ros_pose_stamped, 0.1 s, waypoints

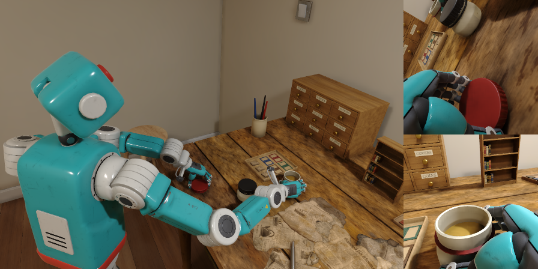R 426 -476 785, 87 11 -48, 20 -97 13, 52, tips 10 1 82, 14 63 83, 3 64 83, -8 63 80, -18 59 71. L 327 -194 774, 0 0 -100, -50 87 0, 50, tips 11 -2 82, 14 -62 83, 2 -62 83, -9 -57 80, -18 -59 72. Camera -308 -426 1403, 80 28 -54, 32 -95 -1
right_pose: {position: {x: 0.4259, y: -0.4762, z: 0.7854}, orientation: {x: 0.853, y: 0.119, z: 0.509, w: 0.004}}
right_gripper: {position: 0.0524}
right_thumb: {thumb_x: 0.0098, thumb_y: 0.0010, thumb_z: 0.0821}
right_index: {index_x: 0.0138, index_y: 0.0627, index_z: 0.0826}
right_middle: {middle_x: 0.0026, middle_y: 0.0638, middle_z: 0.0828}
right_ring: {ring_x: -0.0085, ring_y: 0.0630, ring_z: 0.0799}
right_little: {little_x: -0.0185, little_y: 0.0595, little_z: 0.0714}
left_pose: {position: {x: 0.3269, y: -0.1942, z: 0.7742}, orientation: {x: -0.257, y: 0.966, z: -0.002, w: 0.002}}
left_gripper: {position: 0.0503}
left_thumb: {thumb_x: 0.0107, thumb_y: -0.0016, thumb_z: 0.0825}
left_index: {index_x: 0.0139, index_y: -0.0620, index_z: 0.0828}
left_middle: {middle_x: 0.0021, middle_y: -0.0617, middle_z: 0.0826}
left_ring: {ring_x: -0.0088, ring_y: -0.0570, ring_z: 0.0803}
left_little: {little_x: -0.0183, little_y: -0.0587, little_z: 0.0722}

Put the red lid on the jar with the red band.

right_pose: {position: {x: 0.4260, y: -0.4758, z: 0.7977}, orientation: {x: 0.853, y: 0.119, z: 0.509, w: 0.005}}
right_gripper: {position: 0.0386}
right_thumb: {thumb_x: 0.0114, thumb_y: 0.0255, thumb_z: 0.0798}
right_index: {index_x: 0.0136, index_y: 0.0501, index_z: 0.0830}
right_middle: {middle_x: 0.0028, middle_y: 0.0570, middle_z: 0.0828}
right_ring: {ring_x: -0.0082, ring_y: 0.0589, ring_z: 0.0801}
right_little: {little_x: -0.0185, little_y: 0.0593, little_z: 0.0715}
left_pose: {position: {x: 0.3294, y: -0.1920, z: 0.7883}, orientation: {x: -0.252, y: 0.968, z: 0.002, w: 0.002}}
left_gripper: {position: 0.0356}
left_thumb: {thumb_x: 0.0097, thumb_y: -0.0246, thumb_z: 0.0805}
left_index: {index_x: 0.0139, index_y: -0.0499, index_z: 0.0837}
left_middle: {middle_x: 0.0032, middle_y: -0.0536, middle_z: 0.0817}
left_ring: {ring_x: -0.0085, ring_y: -0.0545, ring_z: 0.0803}
